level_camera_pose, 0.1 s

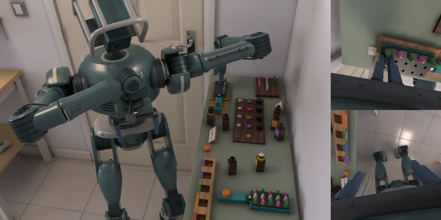R -143 711 798, 0 100 0, -97 0 -23, 110. L 214 905 1383, 1 100 2, -22 2 -98, 10. Base. Camera 952, -5 61 79, 100 7 0
R464678449500600500403500477110 L553726596501600502478502402010 B500500500

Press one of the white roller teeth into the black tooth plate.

R465678450500600500403500477110 L553727596501600501478501402006
